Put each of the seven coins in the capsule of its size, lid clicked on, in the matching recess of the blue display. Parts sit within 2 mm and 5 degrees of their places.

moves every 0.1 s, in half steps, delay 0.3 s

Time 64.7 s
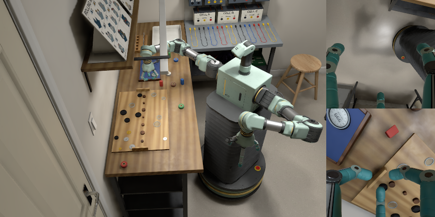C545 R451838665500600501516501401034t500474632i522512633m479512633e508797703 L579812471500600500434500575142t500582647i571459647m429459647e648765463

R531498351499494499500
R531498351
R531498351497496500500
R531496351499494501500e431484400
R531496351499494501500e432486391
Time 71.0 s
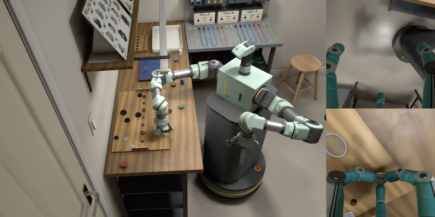C545 R472852549500600500540500408020t500481632i516509632m485508632e471798619 L579812471500600500434500575142t500582647i571459647m429459647e648765463

R445498639500480500500
R445498639500480500500
R445498639500480500500
R444496638500480500500
R444496638500480500500
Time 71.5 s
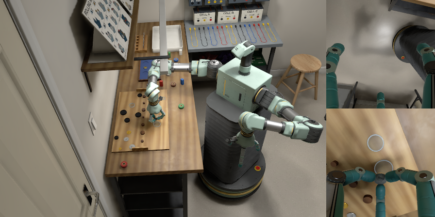C545 R461851576500600500552500415020t500481632i516509632m485508632e472796645 L579812471500600500434500576142t500582647i571459647m429459647e648765463

R444496638501480501500
R445498639501480501500
R445498639501480501500
R445498639500480500500
R447498638500480500500t500503498i496497497
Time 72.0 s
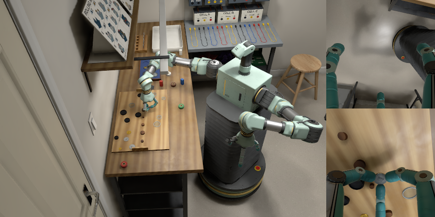C545 R449851603501600500564499423020t500481632i516509632m485508632e479795667 L579812471500600500434500576142t500582647i571459647m429459647e648765463

R445496636500480500500
R451498627501480501500
R457502609501480501500
R469506580501484501500
R483504546
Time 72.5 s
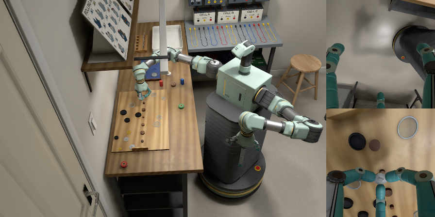C545 R438851630501600499574499432020t500481632i516509632m485509632e487795681 L579812471500600500434500576142t500582647i571459647m429459647e648765463

R494500522
hold
hold
hold
hold
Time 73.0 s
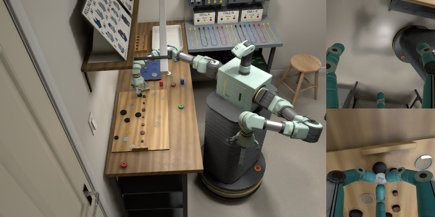C545 R431852645501600500580499440020t500481632i516509632m485509632e490796685 L579812471500600500434500575142t500582647i571459647m429459647e648765463

hold
R504496498
R504496496
hold
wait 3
R501514501
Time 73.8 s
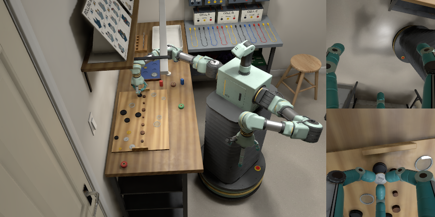C545 R432852645500600500580500440020t500481632i516509632m485509632e490796685 L579812471500600500434500576142t500582647i571459647m429459647e648765463

R501532501
R501540501
R500536500
R500524500
R500516500i497496498m504497497
R503508500
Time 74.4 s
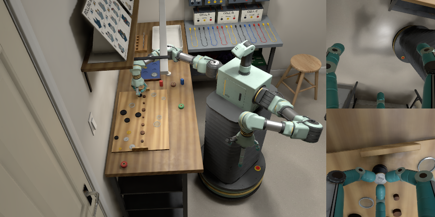C545 R432855645500600500580500440020t500481632i516509632m485509632e490797685 L579812471500600500434500576142t500582647i571459647m429459647e648765463

hold
hold
hold
Rt500502499i498499499m502499499
R503496500t500501500i499500500m501500500
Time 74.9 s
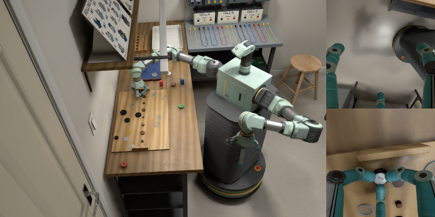C545 R431860645500600500580500440020t500481632i516508632m485508632e489797685 L579812471500600500434500575142t500582647i571459647m429459647e648765463

R503494500t500498500i501501500m499501500
Rt500497500i503502500m497502500
R501492501t500495500i505503500m495503500
R503490500t500491500i509505500m490505500
R503482500i507505500
R504474498500498500500m494503500
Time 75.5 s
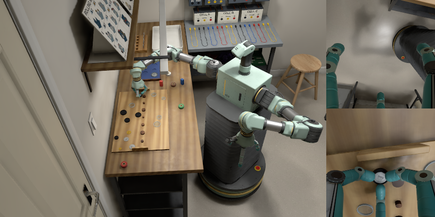C545 R431860645500600500580500440021t500480632i516508632m485509632e489797685 L579812471500600500434500575142t500582647i571459647m429459647e648765463

R511460485500492500500m498502501
R521450468500484500500
R542454435500478500500
R559466407500476500500t500500501
R572482387500474500500e480490471
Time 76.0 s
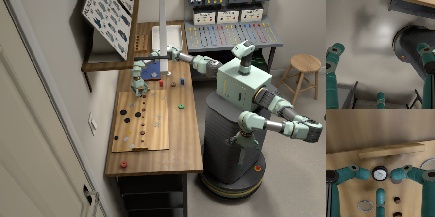C545 R431858645500600500580500440042t500471632i525514632m475514632e490797685 L579812471500600500434500576142t500582647i571459647m429459647e648765463

R578490379500474500500e477492463
R581496376500474500500e471490455
R581498376500474500500
R581496376500476500500
R579496375499476499500
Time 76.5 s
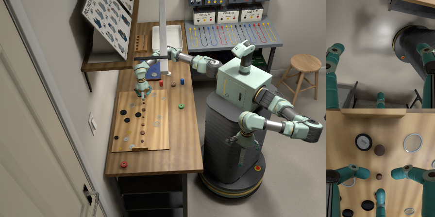C545 R442851628500600500589500454043t500470633i525514632m474515633e487795682 L579812471500600500434500575142t500582647i571459647m429459647e648764463

R579498375499476499500
R578502379499474499500
R569512396499474499500
R555520418500476500500
R535518448500482500500
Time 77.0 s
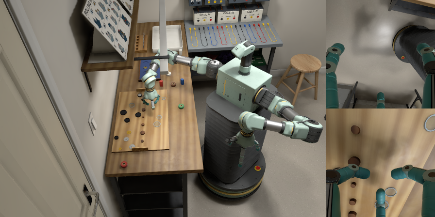C545 R457851603500600501595500470043t500470633i525514632m474515633e480794669 L579812471500600500434500576142t500582647i571459647m429459647e648765463

hold
hold
hold
hold
hold
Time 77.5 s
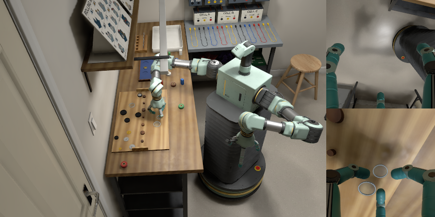C545 R467854587500600501599500484043t500470633i525514632m474515633e475795657 L579812471500600500434500576142t500582647i571459647m429459647e648765463

hold
hold
R500500503
hold
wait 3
R501512499
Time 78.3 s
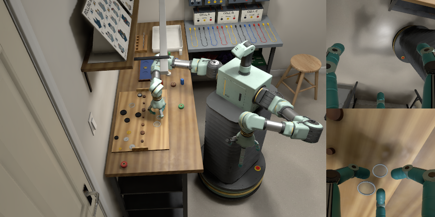C545 R467854587500600501599500485043t500470633i525514632m474515633e475796657 L579812471500600500434500575142t500582647i571459647m429459647e648765463

R501526499
R501536499
R500532500
R501524501
R501516501
hold
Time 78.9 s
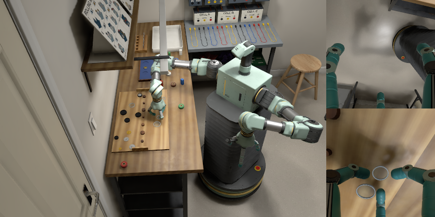C545 R467858587500600501599500485043t500470633i525514632m474515633e475797657 L579812471500600500434500576142t500582647i571459647m429459647e648765463

hold
hold
hold
Rt500505500i497498501m504498500
Rt500506500i496498501m505497500
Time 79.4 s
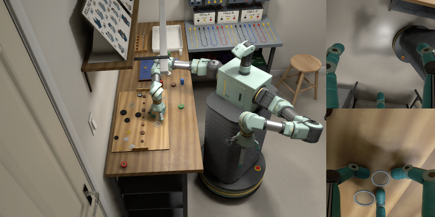C545 R467862587500600501599500485043t500470633i525514632m474515633e475799657 L579812471500600500434500576142t500582647i571459647m429459647e648765463

Rt500505500i496498500
Rt500504500i495497500m505497500
Ri495497500m505497500
Rt500503500i495497500m505497500
Rt500500499i497499498m502498498
Rt500502497i495497496m505497496
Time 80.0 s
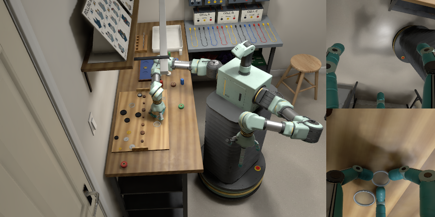C545 R467862587500600501599500485031t500477633i520512633m480512633e475799657 L579812471500600500434500576142t500582647i571459647m429459647e648765463

hold
R501496501
R501492501t500503498i495498497
R501486501t500504498i494497497m506497497
R500478503i493497496
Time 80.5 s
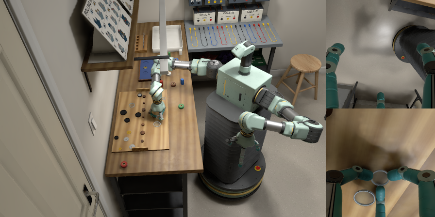C545 R467862587500600501599500485029t500476632i519511632m481510632e475799657 L579812471500600500434500575142t500582647i571459647m429459647e648765463

R495460512497506500500t500505498i493496496m507496496
R486446528497512500500t500506497i492495495m508496495
R466444559500518500500
R447454589500520500500
R434472613500520500500
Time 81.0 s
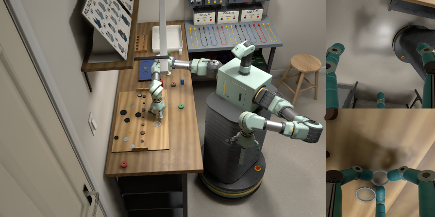C545 R467858588500600500599500483029t500476632i519511632m481510632e475798657 L579812471500600500434500576142t500582647i571459647m429459647e648765463

R428486623500520500500
R426494627500520500500
R425498626500520500500
R426498627500520500500
R425498626500520500500
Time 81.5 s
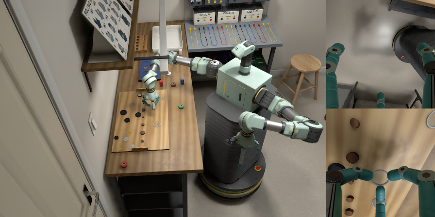C545 R455851606500600499596500470029t500476632i519511632m481510632e481795670 L579812471500600500434500576142t500582647i571459647m429459647e648765463

R426498627501520501500
R426498625501520501500
R435502611501520501500
R448506591501518501500
R468506560
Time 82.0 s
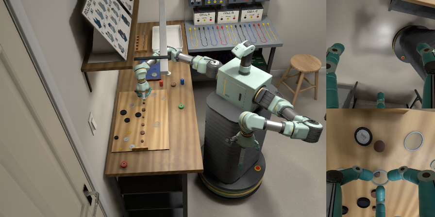C545 R440851631501600499591499458029t500476632i519511632m481510632e487796682 L579812471500600500434500575142t500582647i571459647m429459647e648765463

R485502529501508501500
R496498510
hold
hold
hold
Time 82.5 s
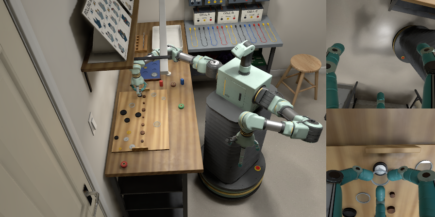C545 R431853645500600500586499449029t500476632i519511632m481510632e490796685 L579812471500600500434500575142t500582647i571459647m429459647e648765463

hold
Ri492494495m508495495
R504496498
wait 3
R503512500
R503526500
R503534500
R503530500
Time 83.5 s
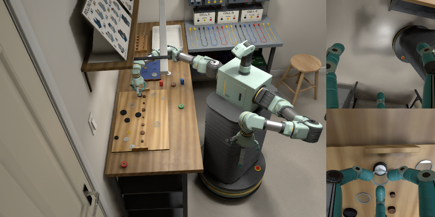C545 R431853645500600500586500449029t500476632i520510632m481510632e490796685 L579812471500600500434500576142t500582647i571459647m429459647e648765463

R503522500499500501500
R503516500
R503514500
R503514500
R503516500
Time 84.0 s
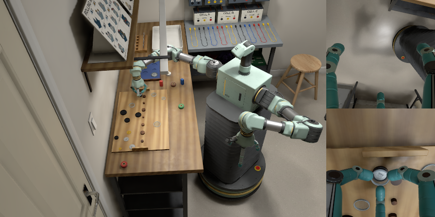C545 R431858645500600500586500449029t500476632i520510632m481510632e490797685 L579812471500600500434500576142t500582647i571459647m429459647e648765463

R503520500
hold
hold
R501516501i491496496m509496496
hold
